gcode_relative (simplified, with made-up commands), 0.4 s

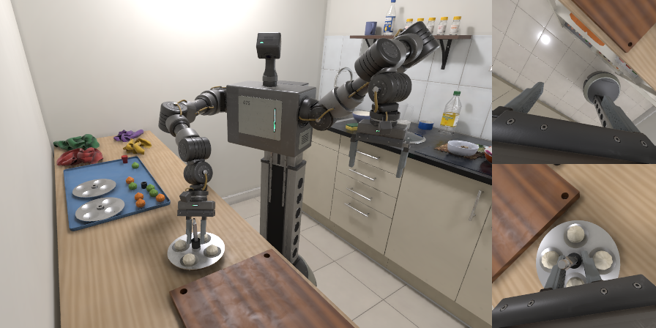R 653 100 62, 42 27 -87, 54 -84 0, 30. L 388 528 320, 0 0 -100, 0 -100 0, 110. Base. Camera 1187 655 643, -76 -52 -39, -57 82 0

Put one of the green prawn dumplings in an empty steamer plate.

T1 G91 G1 X0.2 Y0.2 Z7.5 A0.0 B0.0 C0.0 S36.1
